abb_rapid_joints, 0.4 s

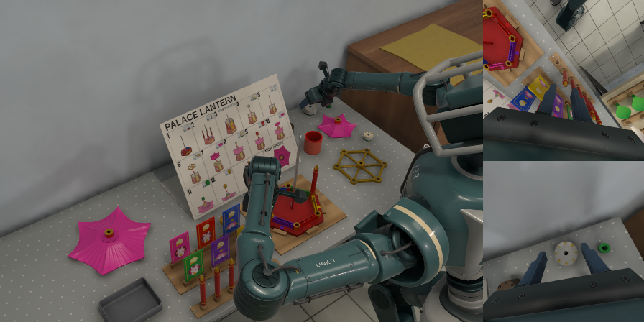R joints 81 33 -99 52 -113 47 -133, 715 -338 42, 57 -15 -81, -26 -97 -1, 66. L joints 123 73 -116 126 101 -89 81, 348 299 172, 0 -1 -100, -50 87 0, 29. Torso joints 323. Base. Camera -202 918 1175, 52 -52 -68, -69 -72 2
T_ROB_R: MoveAbsJ [81.2,33.1,-98.6,51.6,-113.4,46.9,-132.9], vmax, fine, tool0;
T_ROB_R: g_MoveTo 66.2;
T_ROB_L: MoveAbsJ [122.9,73.2,-116.4,126.3,100.8,-88.8,80.7], vmax, fine, tool0;
T_ROB_L: g_MoveTo 28.5;
Set_torso [323.0];
Set_base [0.0,0.0,0.0];

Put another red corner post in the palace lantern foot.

T_ROB_L: MoveAbsJ [120.9,74.3,-117.5,126.7,98.1,-87.4,80.1], vmax, fine, tool0;
